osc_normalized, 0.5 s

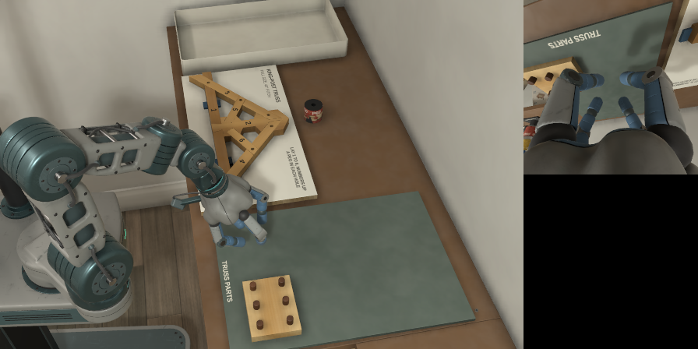R 455 35 106, 37 4 -93, 71 63 32, 43, tips 0 -28 158, 34 0 158, 0 34 158, -35 0 158. Base. Camera 472 -750 1115, 1 68 -73, 100 -3 -2

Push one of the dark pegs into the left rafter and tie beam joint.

[0.015, -0.497, -0.100, -0.058, 0.480, 0.006, 0.72, 0.000, 0.026, -0.009, -0.059, 0.000, -0.012, 0.000, -0.052, -0.012, 0.063, 0.000, -0.012, 0.000, 0.000, 0.000]
